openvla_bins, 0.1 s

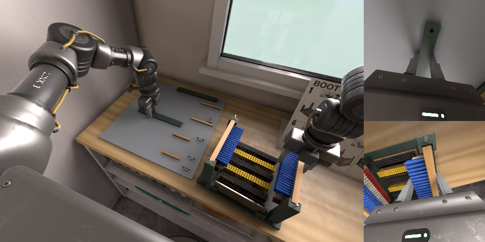R 338 130 527, 0 65 76, 85 40 -34, 55. L -145 -41 839, 0 65 76, 44 -68 59, 29. Base. Camera 631, 0 -66 -76

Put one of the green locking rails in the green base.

128 128 128 127 128 128 105 128 128 128 128 128 128 1 128 128 128
